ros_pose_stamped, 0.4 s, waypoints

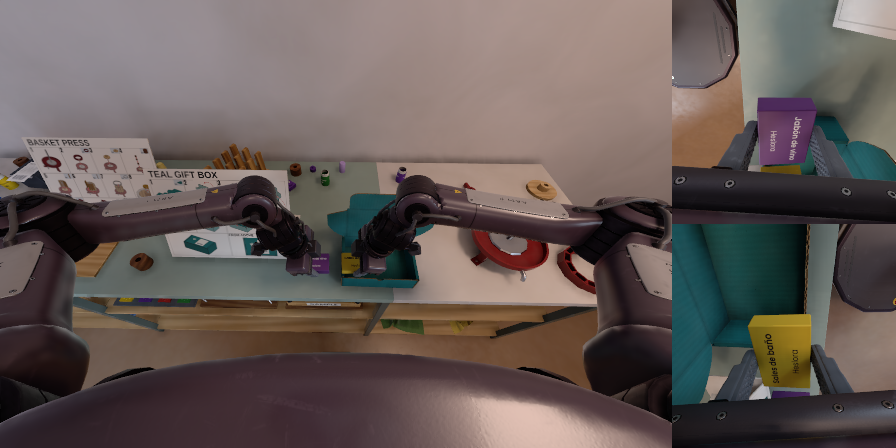R 402 -61 137, 13 26 -96, -99 0 -14, 56. L 400 58 137, 13 -26 -96, 99 -1 13, 54. Base. Head 0 54. Camera 128 -2 699, 58 0 -81, 0 -100 0
right_pose: {position: {x: 0.4019, y: -0.0609, z: 0.1371}, orientation: {x: -0.706, y: 0.692, z: 0.044, w: 0.141}}
right_gripper: {position: 0.0558}
left_pose: {position: {x: 0.3997, y: 0.0578, z: 0.1367}, orientation: {x: 0.708, y: 0.691, z: -0.045, w: 0.137}}
left_gripper: {position: 0.0538}
base: {forward: 0.0000, left: 0.0000, turn_left: 0.000}
head: {pan: -0.001, tilt: 0.947}

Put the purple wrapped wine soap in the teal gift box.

right_pose: {position: {x: 0.4026, y: -0.0608, z: 0.1371}, orientation: {x: -0.706, y: 0.693, z: 0.043, w: 0.140}}
right_gripper: {position: 0.0534}
left_pose: {position: {x: 0.4005, y: 0.0581, z: 0.1366}, orientation: {x: 0.708, y: 0.691, z: -0.046, w: 0.138}}
left_gripper: {position: 0.0510}
base: {forward: -0.0022, left: -0.0661, turn_left: -0.001}
head: {pan: -0.003, tilt: 0.945}
